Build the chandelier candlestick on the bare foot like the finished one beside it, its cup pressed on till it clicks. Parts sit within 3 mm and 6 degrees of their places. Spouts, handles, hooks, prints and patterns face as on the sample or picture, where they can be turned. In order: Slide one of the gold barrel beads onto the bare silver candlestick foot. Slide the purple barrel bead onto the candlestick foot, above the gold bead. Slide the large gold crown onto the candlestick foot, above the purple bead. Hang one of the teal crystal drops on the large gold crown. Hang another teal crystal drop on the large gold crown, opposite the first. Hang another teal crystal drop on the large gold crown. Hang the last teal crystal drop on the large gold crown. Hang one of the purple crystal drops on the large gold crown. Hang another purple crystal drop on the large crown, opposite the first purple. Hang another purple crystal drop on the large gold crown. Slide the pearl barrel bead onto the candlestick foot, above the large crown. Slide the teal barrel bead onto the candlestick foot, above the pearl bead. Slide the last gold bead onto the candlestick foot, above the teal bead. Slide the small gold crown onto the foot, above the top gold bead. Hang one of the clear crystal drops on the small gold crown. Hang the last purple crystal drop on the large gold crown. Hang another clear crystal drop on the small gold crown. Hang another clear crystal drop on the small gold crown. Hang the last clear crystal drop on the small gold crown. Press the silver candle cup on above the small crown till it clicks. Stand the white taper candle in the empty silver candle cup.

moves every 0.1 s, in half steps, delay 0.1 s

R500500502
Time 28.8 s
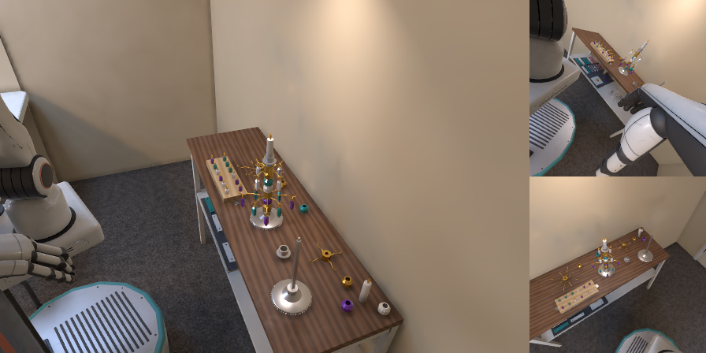C537 R373669367500600499574500568136t521485675i530648677m506649678r482650673l460647646e339565436

B504500496
B514498485
R504498503 B528496471
B542494458
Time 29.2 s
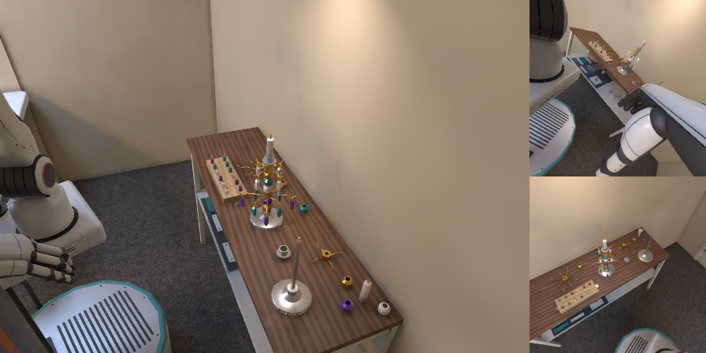C537 R374669368500600500576500565136t521484675i530648677m506649678r482650673l460647646e341565437

B552493448
B558491441
B560490438
B559490438
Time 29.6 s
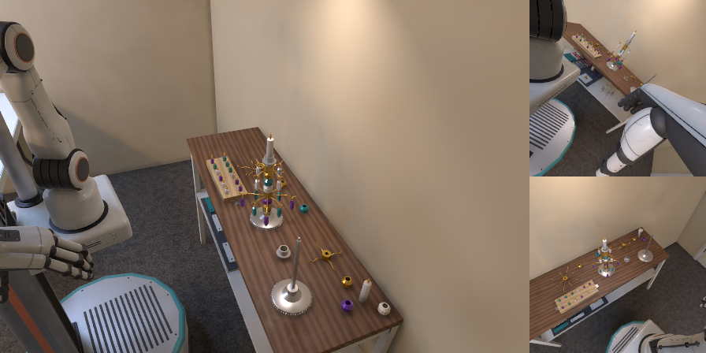C537 R383669374500600499585500553136t521484675i530648677m506649678r482650673l460647646e359565446

B554491443
B545493453
B535495463
B522497477
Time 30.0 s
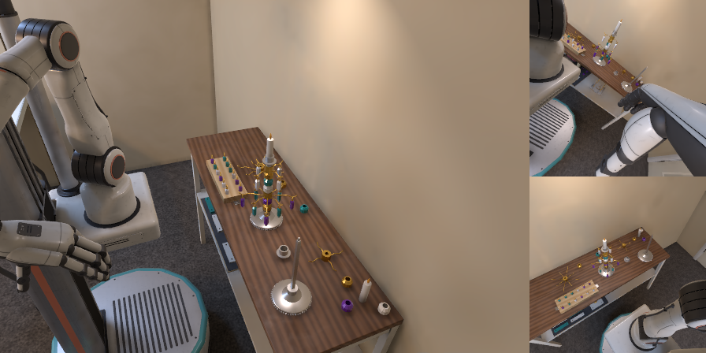C537 R392669377500600499592500538136t521484675i530648677m506649678r482650673l460647646e381565453

hold
hold
hold
hold
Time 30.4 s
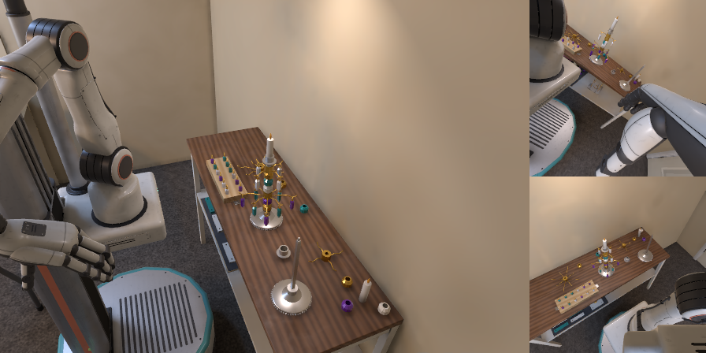C537 R392669377500600499593500536136t521484675i530648677m506649678r482650673l460647646e386565454

hold
hold
Ri498500500m500488500r500497501
Ri496500500m500457491r500465500l501486506
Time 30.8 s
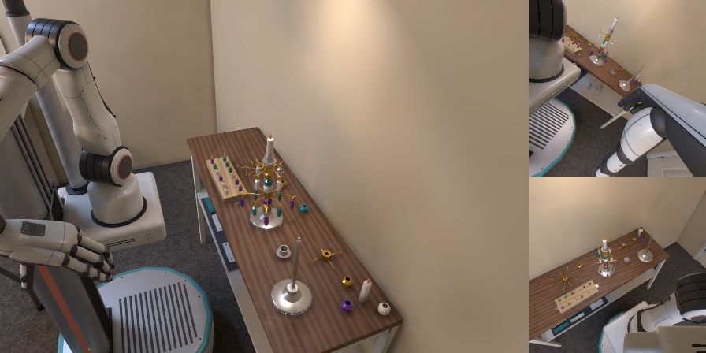C537 R393669378500600499593500536136t521484675i530648677m506649678r482650673l460647646e386565454

Ri493500499m501425462r501423476l505444506
Ri493500499m503430441r503417439l510413476
Rm506459440r504447424l508428440
Rm504488468l505465438
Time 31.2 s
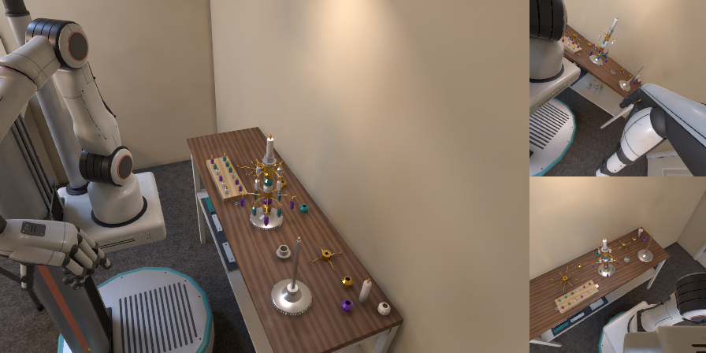C537 R393669378500600499593500536102t521484675i522648676m508568630r484563631l467571639e386565454

Rm500496490l501497462
Rm499500495r500501496l500501488
Rr500500498l501501496
Rl501500498
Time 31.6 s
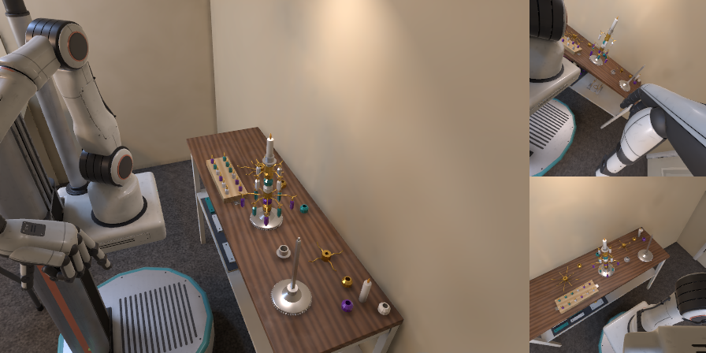C537 R393669378500600499593500536100t521484675i521648676m509562608r486557595l469555587e386565454

Rm500500499
hold
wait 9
R513500503500502502500t500504501i500489502
R526500507500506502500t500509501i500484502
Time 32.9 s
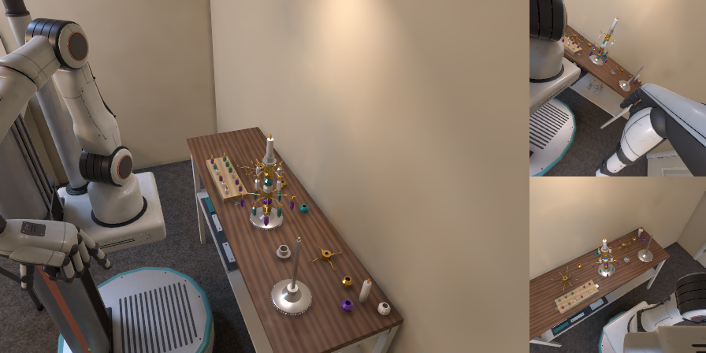C537 R393669378500600499593500536100t521484675i521648676m508562605r486557594l470555585e386565454

R541498510500510502500t500511501i500483501
R554498513501514504500t500513500i500487500
R571498516499518506500t500512500i500488500
R581498518499520506500t499513500i500487500
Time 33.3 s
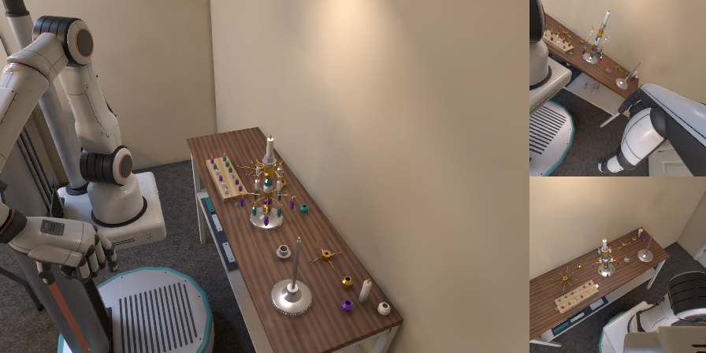C537 R402669380496600501596503527075t522499677i521627678m508562605r486557594l470555585e387565458

R590496520501522504500t500513500i500487500
R597498523501524504500t500512500i500488500
R605498525501526504500t500511500i500488500
R609498524501526504500t500511500i500489500
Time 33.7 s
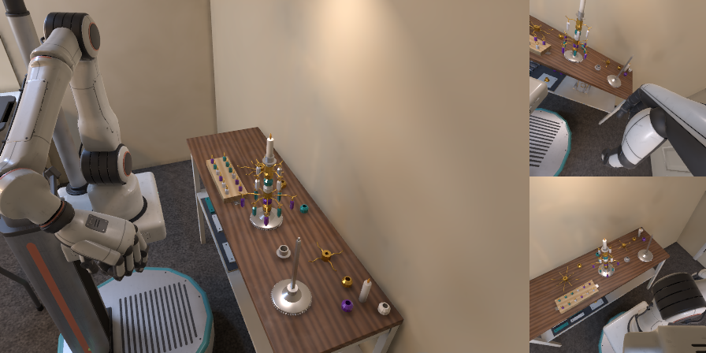C537 R422669384491600503599509511051t521514676i521611678m509562605r486557594l470555585e388565467

R610496526500528502500t500510500i500495500
R610496526500528502500t500510500i500496500
R612498528500530502500t500502500i500496500l500500499
R612498530500530500500t501515497i502480496m500500497r500501497l500500497
